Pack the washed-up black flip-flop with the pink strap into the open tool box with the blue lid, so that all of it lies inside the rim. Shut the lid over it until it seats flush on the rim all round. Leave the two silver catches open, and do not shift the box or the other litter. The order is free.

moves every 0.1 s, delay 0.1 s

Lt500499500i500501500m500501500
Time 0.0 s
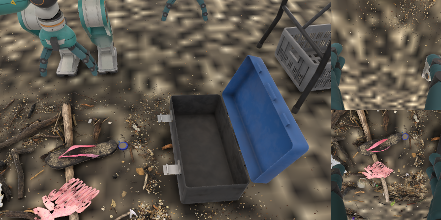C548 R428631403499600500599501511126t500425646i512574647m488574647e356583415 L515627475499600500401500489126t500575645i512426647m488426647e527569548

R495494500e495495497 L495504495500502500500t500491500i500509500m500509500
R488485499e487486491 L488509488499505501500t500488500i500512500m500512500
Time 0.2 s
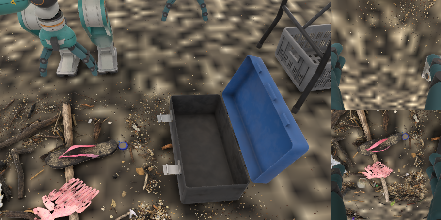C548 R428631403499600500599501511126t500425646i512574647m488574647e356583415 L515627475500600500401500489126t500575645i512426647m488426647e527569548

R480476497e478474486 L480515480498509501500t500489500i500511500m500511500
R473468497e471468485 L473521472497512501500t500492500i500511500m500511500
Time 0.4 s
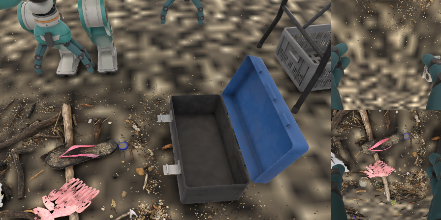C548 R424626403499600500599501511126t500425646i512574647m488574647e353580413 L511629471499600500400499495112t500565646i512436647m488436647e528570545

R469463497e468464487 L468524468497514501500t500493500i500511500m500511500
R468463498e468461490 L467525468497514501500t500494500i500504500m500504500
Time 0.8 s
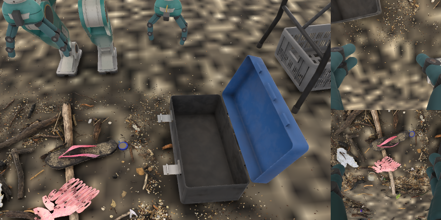C548 R411610401500600500599500511126t500425646i512574647m488574647e339565407 L497640457497600496401498516094t500557646i512446647m488446647e534576528

R475471498e476472499 L465524468497514502500t500494501i500510500m500510500e496527459
R482479498e483477500 L465524469497514502500t500498500i500501500m500501500e490530461
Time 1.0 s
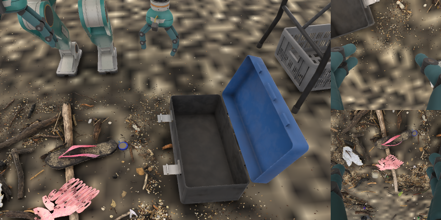C548 R404603401500600500599500510126t500425646i512574647m488574647e333558406 L490645450495600493404497526093t500557646i512447647m488447647e534581518

R490487499 L464525469497514502500t500494500i500504500m500504500
R496496499 L464524469497513502500t500500499i500497500m500497500
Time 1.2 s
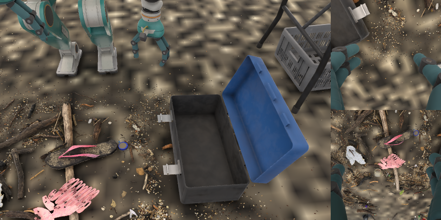C548 R402599400499600500599500510126t500425646i512574647m488574647e328552406 L484649445494600492406497534085t500553647i512451647m488451647e532588509

L464523469496513502500
R500500500 L463523469496513502500
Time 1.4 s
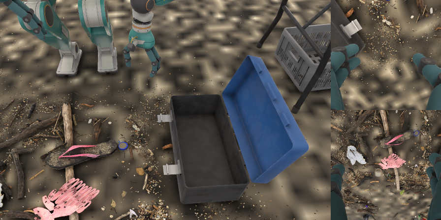C548 R400598400499600500599501510126t500425646i512574647m488574647e327551407 L474656436491599491411496546085t500552646i512450647m488450647e528595501

L462523470497513502500
L462522470497513501500
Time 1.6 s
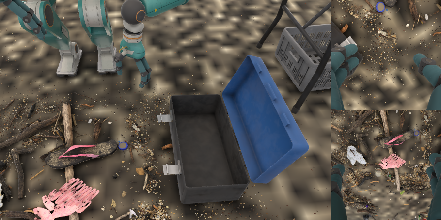C548 R400598400499600501599501510126t500425646i512574647m488574647e327551407 L466661429489599489416497555087t500553646i512449647m488449647e523601494

L462522470497512501500
L462522471497512502500
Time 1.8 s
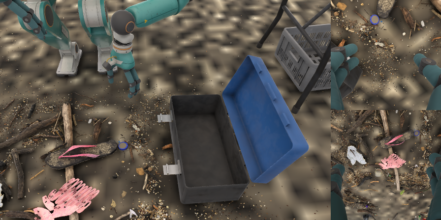C548 R401598400499600501599501510126t500425646i512574647m488574647e328551407 L457666422487598488422497563088t500553646i512449647m488449647e516607487

L461521471497512502500
L461520471497512501500
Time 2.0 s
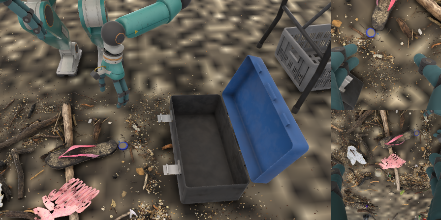C548 R401598400499600501599501510126t500425646i512574647m488574647e328551407 L448671416485598488429498570088t500553646i512449647m488449647e509611480

L460521471497512501500
L460521472497511502500e467505472
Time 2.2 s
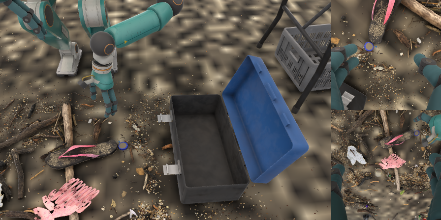C548 R401598400499600501599501510126t500425646i512574647m488574647e328551407 L442674411483598487434498575088t500553646i512449647m488449647e502613474

L460520472497511502500
L460520472497511501500
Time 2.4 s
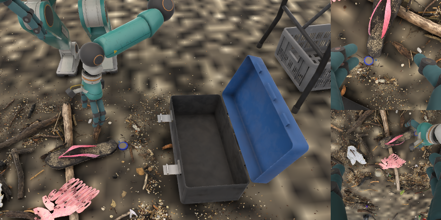C548 R401598400499600501599501510126t500425646i512574647m488574647e328551407 L431680403480597487442499582088t500553646i512449647m488449647e494615467

L460520473497511501500
L463518474497511502500
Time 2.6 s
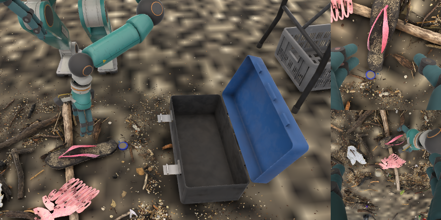C548 R401598400499600501599501510126t500425646i512574647m488574647e328551407 L421685397479597487450501587088t500553646i512449647m488449647e486615461

L470515479498509501500
L479511486498506500500
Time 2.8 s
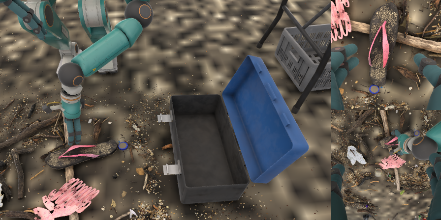C548 R401598400499600501599501510126t500425646i512574647m488574647e328551407 L414689391476596487457502590088t500553646i512449647m488449647e477614456

L488506492499503501500
hold
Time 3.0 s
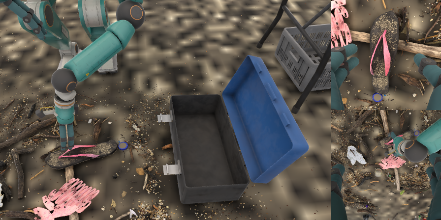C548 R401598400499600501599501510126t500425646i512574647m488574647e328551407 L410690389476596487460503592088t500553646i512449647m488449647e470613452

L499500499499500500500
hold
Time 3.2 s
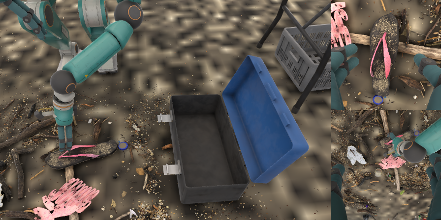C548 R401598400499600501599501510126t500425646i512574647m488574647e328551407 L409691388475596487461502592088t500553646i512449647m488449647e469613452

hold
R500503500e503514500 L500502500e495507505
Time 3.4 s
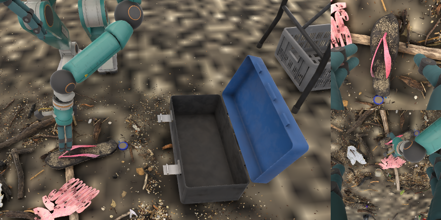C548 R401598400499600501599501510126t500425646i512574647m488574647e328551407 L409691388476596486461503592088t500553646i512449647m488449647e469613452

R500508500e506534501 L500508500e486519514
R500512499e509544501 L500512501e479525519
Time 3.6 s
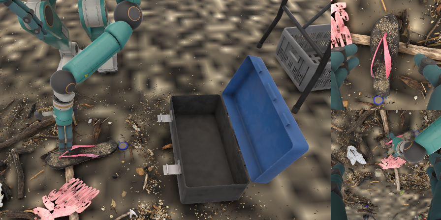C548 R401599400499600501599501511126t500425646i512574647m488574647e328554407 L409691388475596486461503592088t500553646i512449647m488449647e468614453

R500509499e509538502 L501511501e477521519
R500504500e507524503 L501505501500500500500e481512514
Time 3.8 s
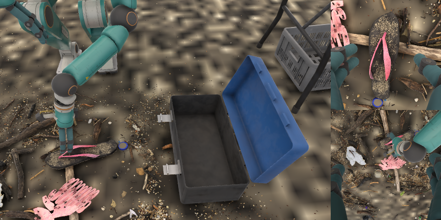C548 R401602400499600501599501511126t500425646i512574647m488574647e330563407 L409694388475596486461503592088t500553646i512449647m488449647e464620457

Re504510502 Le490504507
hold
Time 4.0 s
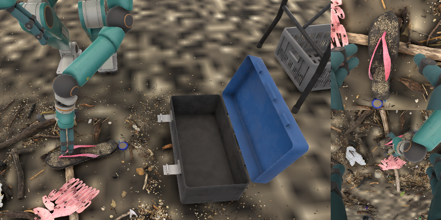C548 R401602400499600501599501510126t500425646i512574647m488574647e331569408 L409695388475596487461503592088t500553646i512449647m488449647e459623460

hold
L506507501
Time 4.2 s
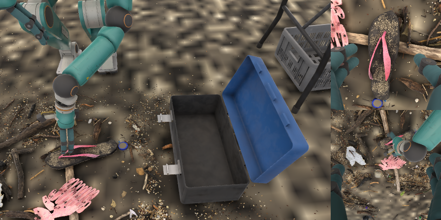C548 R401602400499600501599501510126t500425646i512574647m488574647e332570408 L409695388475596487461503592088t500553646i512449647m488449647e459623460

L512515502
L516524503
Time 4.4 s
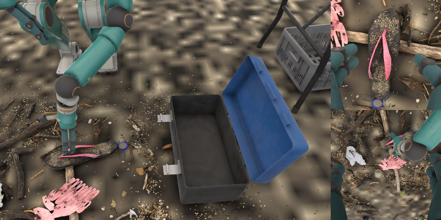C548 R401602400499600501599501511126t500425646i512574647m488574647e332570408 L410696388475596487461503592088t500553646i512449647m488449647e459623461

L518528503
L516528503
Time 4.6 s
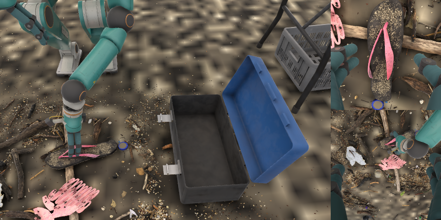C548 R401602400499600501599501510126t500425646i512574647m488574647e332570408 L414703389475596487461503592088t500553646i512449647m488449647e460623461

L511525502499500500500
L506523501
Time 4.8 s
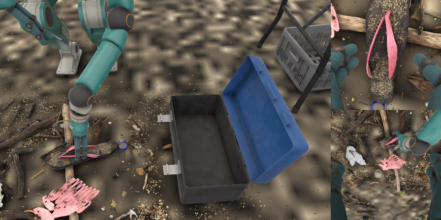C548 R401602400499600501599501510126t500425646i512574647m488574647e332570408 L418709390475596487461503592088t500553646i512449647m488449647e460623461

L505523501
L503520501
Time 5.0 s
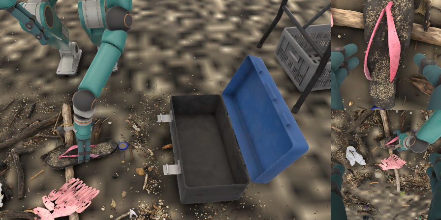C548 R401602400499600501599501511126t500425646i512574647m488574647e332570408 L419714390475596486461503592088t500553646i512449647m488449647e459622459

L501515501
L501508500
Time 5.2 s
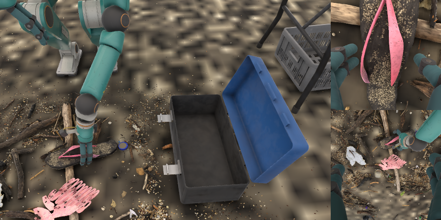C548 R401602400499600501599501511126t500425646i512574647m488574647e332570408 L419717390475596486461503592088t500553646i512449647m488449647e456621457

hold
hold
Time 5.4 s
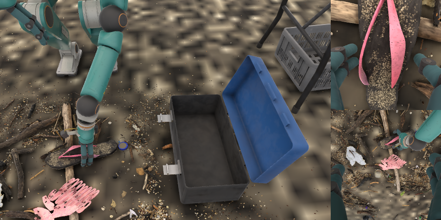C548 R401602400499600501599501511126t500425646i512574647m488574647e332570408 L420719390475596486461503592088t500553646i512449647m488449647e455620455

Lt500494500i500503500m500503500
Lt500486500i500511500m500511500
hold
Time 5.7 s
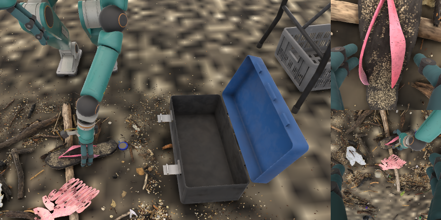C548 R401602400499600501599501511126t500425646i512574647m488574647e332570408 L420719390475596486461503592088t500553646i512449647m488449647e455620455

Lt500492500i500511500m500511500
Lt500497500i500511500m500511500
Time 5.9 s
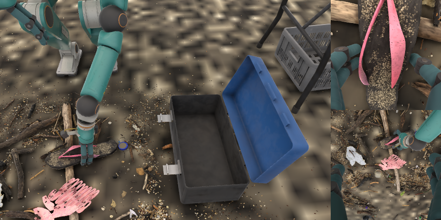C548 R401602400499600501599501511126t500425646i512574647m488574647e332570408 L420719390475596486461503592069t500543646i512456647m488456647e455620455

Lt500509500i500499500m500512500
Lt500499499i500500499m500500499
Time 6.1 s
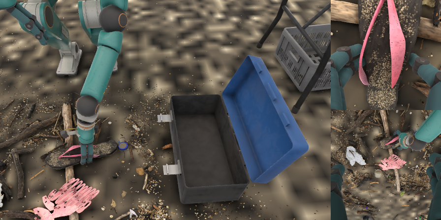C548 R401602400499600501599501511126t500425646i512574647m488574647e332570408 L420719390475596486461504592065t500542646i512459647m488461647e455620455

Lt500492499i500502499m500500499
Lt500486499i500507499m500503499
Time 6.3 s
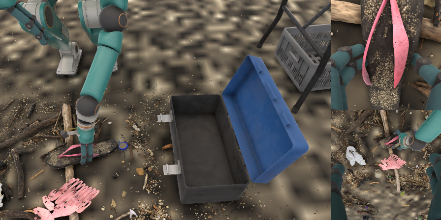C548 R401602400499600501599501511126t500425646i512574647m488574647e332570408 L420719390475596486461503592067t500546646i512459647m488465647e455620455

Lt500488499i500508499m500509499
Lt500489499i500511499m500512498
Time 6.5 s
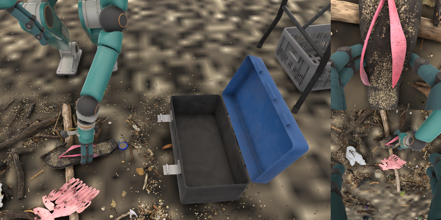C548 R401602400499600501599501511126t500425646i512574647m488574647e332570408 L420719390475596486461503592064t500541645i512459647m488462647e455620455

Li500511499m500512498
Lt500489498
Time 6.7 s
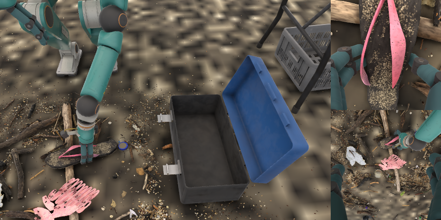C548 R401602400499600501599501511126t500425646i512574647m488574647e332570408 L420719390475596486461503592061t500541645i512461646m488464646e455620455

hold
hold
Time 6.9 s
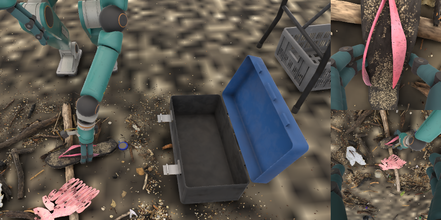C548 R401602400499600501599501511126t500425646i512574647m488574647e332570408 L420719390475596486461503592059t500540645i512462646m488466646e455620455

L500489499
L501478499500499500500
